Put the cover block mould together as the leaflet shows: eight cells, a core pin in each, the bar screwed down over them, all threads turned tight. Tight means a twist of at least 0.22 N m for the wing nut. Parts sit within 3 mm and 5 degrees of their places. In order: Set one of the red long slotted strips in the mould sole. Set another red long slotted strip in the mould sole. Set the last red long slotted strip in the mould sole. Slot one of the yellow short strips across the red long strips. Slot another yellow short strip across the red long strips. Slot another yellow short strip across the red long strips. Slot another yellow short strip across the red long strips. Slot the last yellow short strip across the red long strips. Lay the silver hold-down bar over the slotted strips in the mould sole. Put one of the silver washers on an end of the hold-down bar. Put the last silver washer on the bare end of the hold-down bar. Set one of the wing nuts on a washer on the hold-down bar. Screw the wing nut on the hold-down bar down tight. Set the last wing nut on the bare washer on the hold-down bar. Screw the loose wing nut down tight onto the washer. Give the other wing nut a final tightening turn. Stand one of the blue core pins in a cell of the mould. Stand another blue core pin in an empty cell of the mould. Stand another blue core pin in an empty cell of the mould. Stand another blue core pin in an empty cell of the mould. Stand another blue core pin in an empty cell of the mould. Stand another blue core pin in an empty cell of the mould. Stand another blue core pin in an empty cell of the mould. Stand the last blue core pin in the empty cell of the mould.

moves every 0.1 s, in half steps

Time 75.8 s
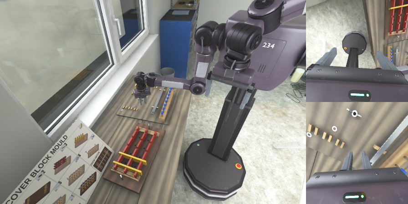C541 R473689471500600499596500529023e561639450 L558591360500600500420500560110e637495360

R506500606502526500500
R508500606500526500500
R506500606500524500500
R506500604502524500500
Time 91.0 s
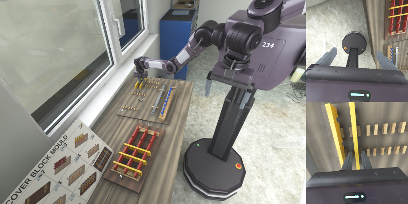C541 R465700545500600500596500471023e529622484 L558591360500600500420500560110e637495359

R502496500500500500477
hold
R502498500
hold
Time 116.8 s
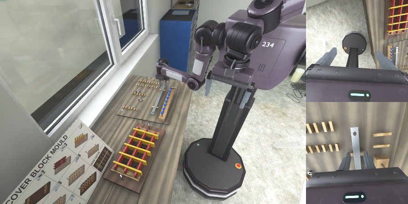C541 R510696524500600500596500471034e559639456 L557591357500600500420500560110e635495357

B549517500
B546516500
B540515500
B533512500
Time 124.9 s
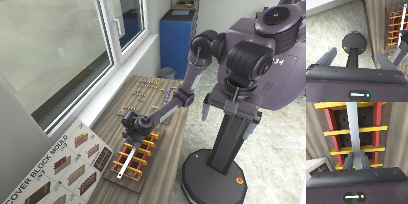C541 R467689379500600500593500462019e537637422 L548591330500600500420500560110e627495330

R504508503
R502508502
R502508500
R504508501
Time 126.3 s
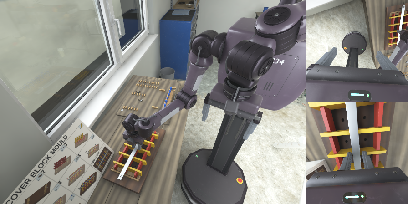C541 R467692379500600500593500462029e539638419 L549591330500600500420500560110e627495330

R502498502
R502490502
R499480504500500500496
R492472523
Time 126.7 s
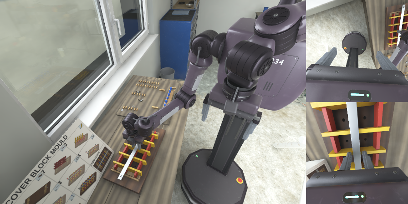C541 R467691380500600500593500462029e538638420 L548591330500600500420500560110e627495330

R484468548
R474480575500498500500
R465494594500496500500
R462504601
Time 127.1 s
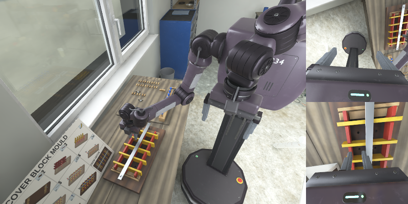C541 R461687395500600500593500464025e537637426 L549591330500600500420500560110e627495330

R462506601500498500500
R462508601
R464508602500498502500
R464508602500496502500
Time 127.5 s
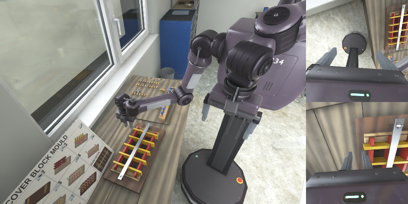C541 R451689418500600499594500465025e535637425 L548591330500600500420500560110e627495330

R462506601
R462506601502498500500
R462506601502498500500
R462506601
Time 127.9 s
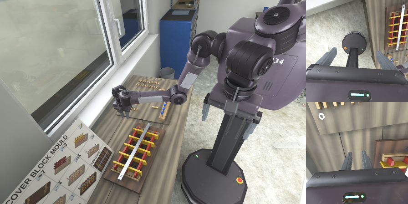C541 R443691440501600499594499467025e527634424 L548591330500600500420500560110e627495330

R462506601502498502500
R462508599502496502500
R465512592
R474520573500498500500
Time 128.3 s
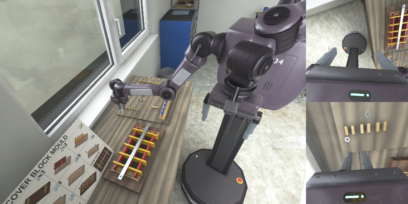C541 R434694462500600500595500469025e514627429 L548591330500600500420500560110e627495330

R482526552
R491524529
R498516514502500502500
R501512506
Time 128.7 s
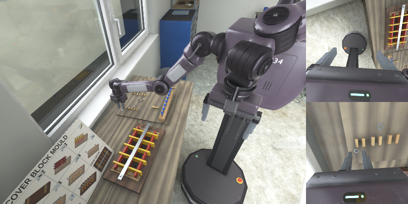C541 R431700469501600499595499470025e508622432 L548591330500600500420500560110e627495330

R502506502
R504504501
hold
hold
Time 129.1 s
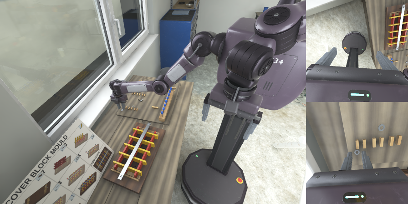C541 R431701469500600500595500469025e507622432 L548591330500600500420500560110e627495330

hold
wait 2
R502510500
R502520500
R502516498
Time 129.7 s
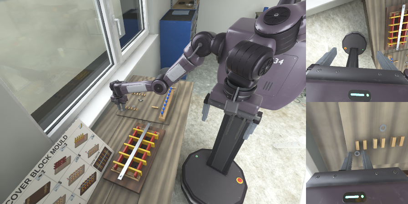C541 R431704469500600500595500470025e506621432 L549591330500600500420500560110e627495330

R502506498502500500500
hold
hold
hold
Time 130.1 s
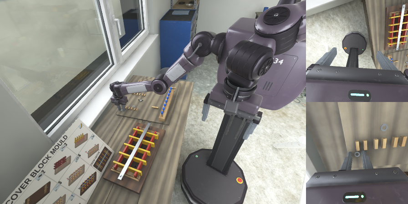C541 R430705469500600501595500470025e506621432 L548591330500600500420500560110e627495330

R504500501500500500474
hold
hold
hold
hold
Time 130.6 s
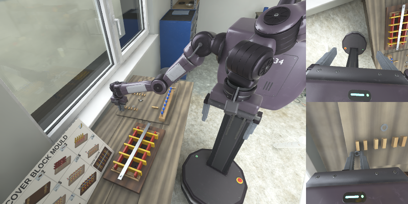C541 R430705469500600500595500469014e506621432 L548591330500600500420500560110e627495330

hold
R504498501
R504494501
R506486491
R506472473
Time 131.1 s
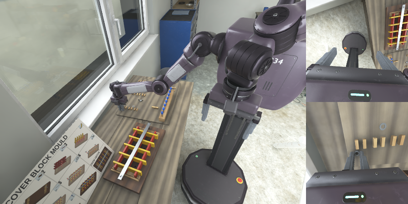C541 R431703468500600501595500469014e507622431 L548591330500600500420500560110e627495330

R510468447
R514472423
R519478406
R520482400
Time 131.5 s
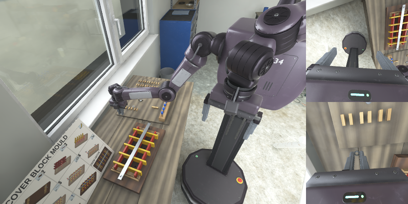C541 R434697450500600501595500470014e514628424 L549591330500600500420500560110e627495330

R518484400
R518484400
R518482400
R518482398
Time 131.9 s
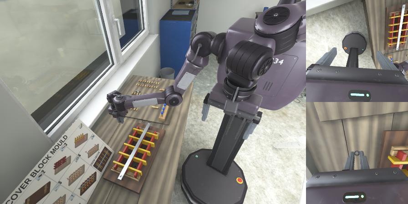C541 R437694427500600501595500469014e521632418 L548591330500600500420500560110e627495330

R518484398
R518484400
R518482400
R518484398
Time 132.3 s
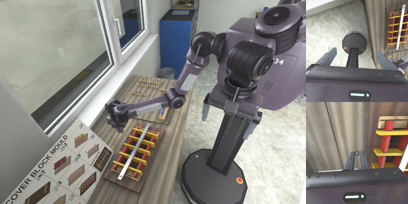C541 R441691405500600501595500469014e523632415 L548591330500600500420500560110e627495330

R518484400
R518482400
R518482400
R518482400
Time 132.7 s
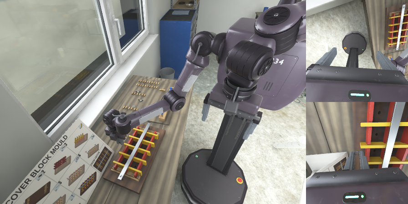C541 R444688382500600501595500469014e522631409 L548591330500600500420500560110e627495330

R518482400
R518482398
R518482400
R518482400e495478443
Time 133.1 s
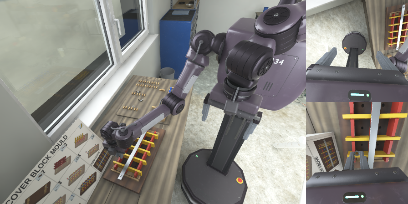C541 R448684359500600501595500469014e520627399 L548591330500600500420500560110e627495330

R517486403
R517492416
R514500433
R511508455
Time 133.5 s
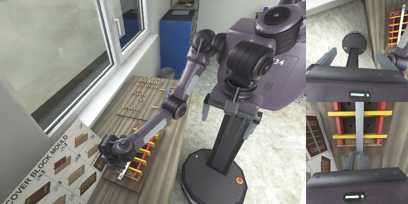C541 R450684342501600501595500470014e520622387 L549591330500600500420500560110e627495330

R508510473
R506512487
R503508494
R502506500
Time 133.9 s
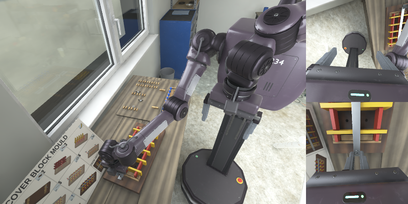C541 R451687339500600501595500470014e521620383 L548591330500600500420500560110e627495330

R504502501
R504502503
hold
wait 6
R504498499
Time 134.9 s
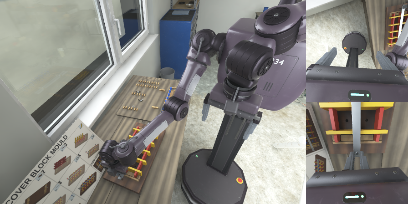C541 R451688339500600501595500470014e521620383 L548591330500600500420500560110e627495330

R503498494498500502500
hold
R504498499
R504502501
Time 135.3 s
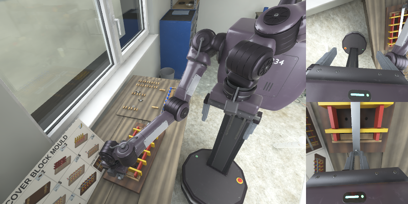C541 R451688338500600500595500470014e521620382 L548591330500600500420500560110e627495330

R504506503
R502506502
R504508503
R504506501
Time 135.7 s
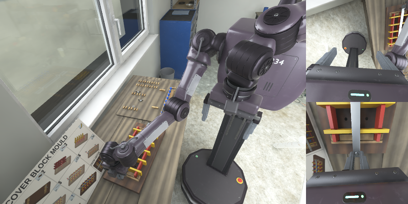C541 R451690338500600500595500469014e522620382 L548591330500600500420500560110e627495330

R504506501
hold
hold
R504498501500500500510
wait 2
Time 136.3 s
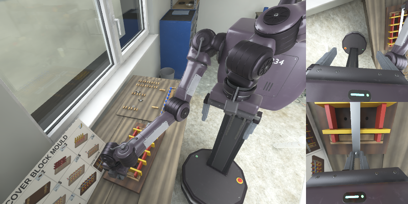C541 R451691338500600500595500470014e522620382 L548591330500600500420500560110e627495330

hold
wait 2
R502498502
R502494502
R501486504
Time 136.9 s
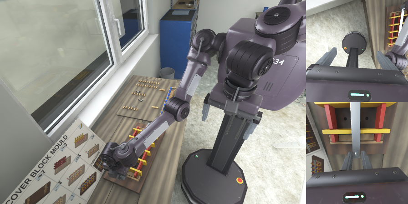C541 R451691338500600500595500470024e522620382 L548591330500600500420500560110e627495330

R501470516500500500503
R502458537
R506466568
R506484594
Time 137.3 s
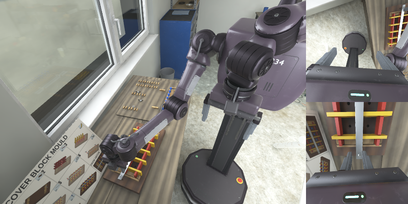C541 R451684346500600499595500470027e521624390 L548591330500600500420500560110e627495330

R503498608
R503504610
R503508608
R503508608
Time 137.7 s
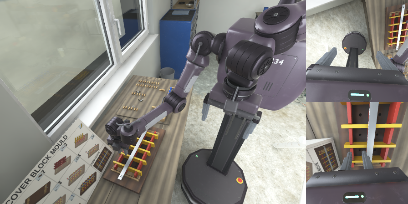C541 R451685370500600499595500470027e523631407 L548591330500600500420500560110e627495330

R503506608
R505508608
R503508610
R503508610
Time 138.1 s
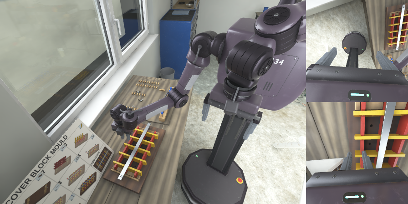C541 R451687394500600499595500470027e528635419 L549591330500600500420500560110e627495330

R503506608
R504508606
R503508608
R503508608
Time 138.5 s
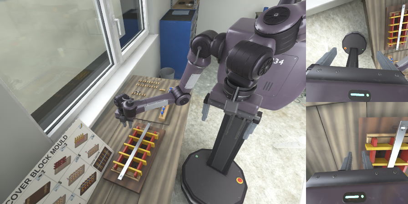C541 R451689418500600499595500470027e533636425 L548591330500600500420500560110e627495330

R503506608
R505508608
R503508610
R503506608
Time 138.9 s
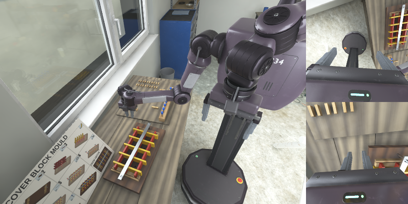C541 R451691442500600499595500470027e533636427 L548591330500600500420500560110e627495330

R503506608
R503508608
R502510604
R503514596
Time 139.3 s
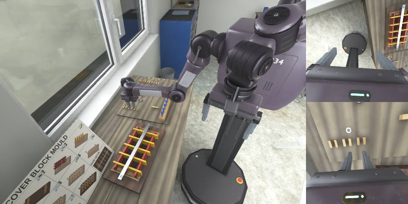C541 R451694466500600499595500470027e527634429 L548591330500600500420500560110e627495330

R502520577
R502524553
R504524529
R504518513
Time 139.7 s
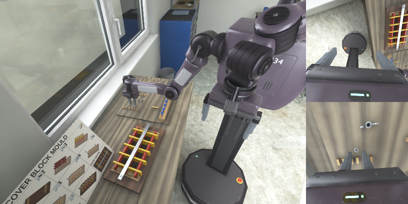C541 R451699479500600499595500470027e522631431 L548591330500600500420500560110e627495330

R501512504
R502506502
R504504503
hold
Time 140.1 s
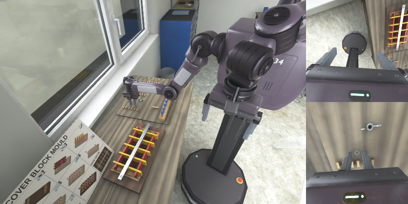C541 R451701479500600500595500470027e521631431 L548591330500600500420500560110e627495330

R502500500
hold
hold
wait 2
R502498498500498500500
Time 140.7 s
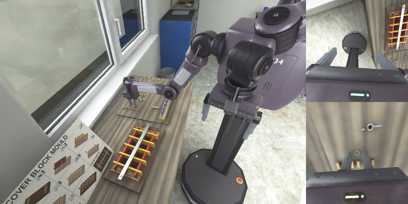C541 R451702479500600500595500470027e521631430 L548591330500600500420500560110e627495330

hold
hold
hold
R502508498
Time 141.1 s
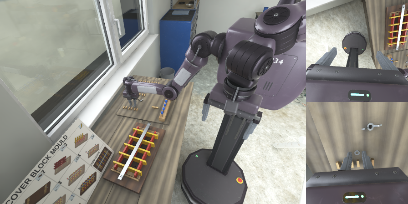C541 R451702479500600500596500470027e521631430 L548591330500600500420500560110e627495330

R503516496
R502512498
R502504500
hold
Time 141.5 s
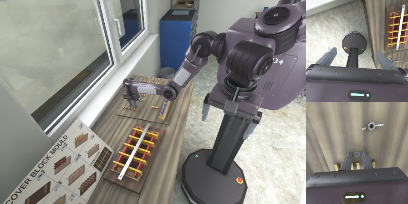C541 R451705479500600500596500470027e520631430 L548591330500600500420500560110e627495330

hold
R504498501502500500473
hold
hold
hold
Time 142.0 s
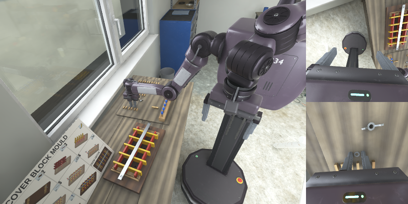C541 R451705479500600501596500470016e520631430 L548591330500600500420500560110e627495330

hold
hold
hold
R502496500
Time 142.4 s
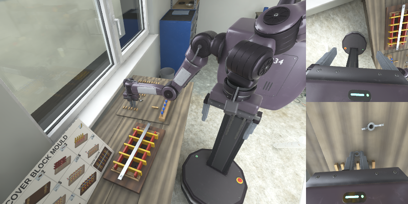C541 R451705479500600501596500470014e520631430 L548591330500600500420500560110e627495330

R502490498
R507472493
R513458482
R525454457
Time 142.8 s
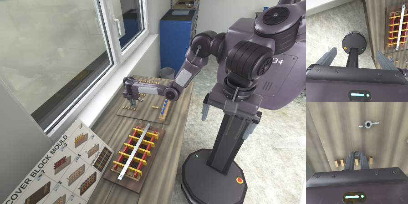C541 R452699477500600501596500470014e524632430 L548591330500600500420500560110e627495330

R539458435
R545466420
R548474414
R550478413
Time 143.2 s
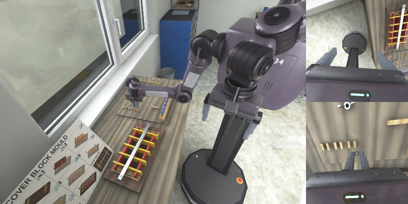C541 R461692461500600501596501470014e539637430 L549591330500600500420500560110e627495330

R550480413
R550480413498502500500
R550480413
R550480413498500500500e549494526
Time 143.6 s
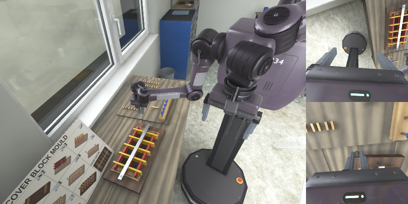C541 R471687441499600501595501470014e553638436 L548591330500600500420500560110e627495330

R548480416
R542486426
R536492439
R527500456
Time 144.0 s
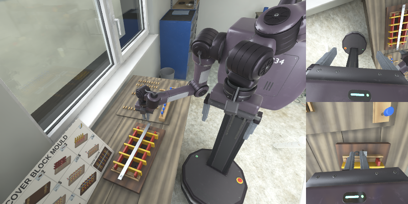C541 R481685425499600500595501470014e560636442 L549591330500600500420500560110e627495330

R519504471
R513508484
R507508491
R505508495
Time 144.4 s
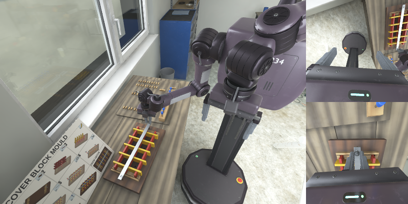C541 R483686420500600500595500470014e562636441 L548591330500600500420500560110e627495330

R502506498
hold
R502500500
hold
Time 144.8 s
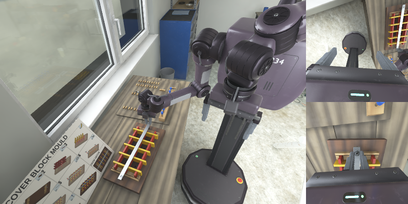C541 R483687420500600500595500470014e562636440 L548591330500600500420500560110e627495330

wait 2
R502500498
R500504498
R500506498
R502506500
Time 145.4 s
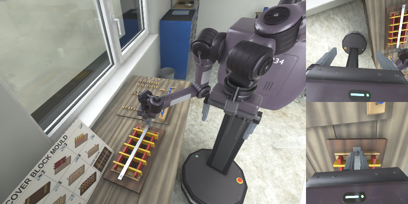C541 R483688419500600500595500470014e562637438 L548591330500600500420500560110e627495330

R504508501
R504508501
R502508500
R502508500
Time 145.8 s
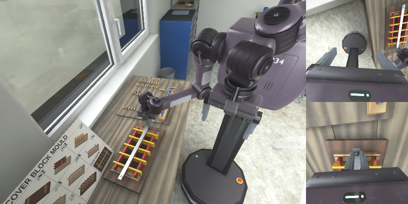C541 R483691419500600500595500470014e563637436 L548591330500600500420500560110e627495330

R502504500
hold
hold
R502502500500500500510
hold
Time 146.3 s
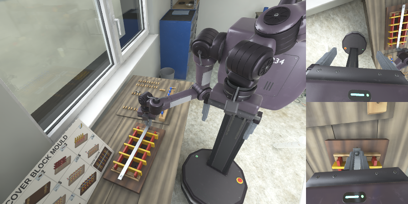C541 R483691419500600500595500470014e563637435 L549591330500600500420500560110e627495330

hold
hold
hold
hold
R504496501
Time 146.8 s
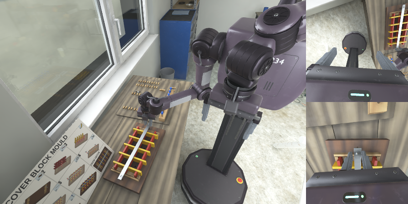C541 R483691419500600500595500470024e563637435 L548591330500600500420500560110e627495330

R506482501
R499470516500500500530
R491466543500498500500
R485476572500496500500
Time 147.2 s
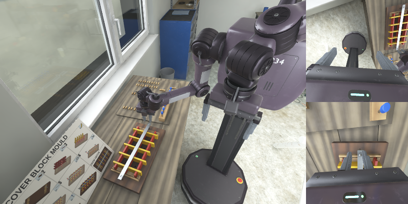C541 R481685426500600500596500471035e561636441 L549591330500600500420500560110e627495330

R480494592498496500500
R476508602500496500500
R478514604500494500500
R477514606502494500500
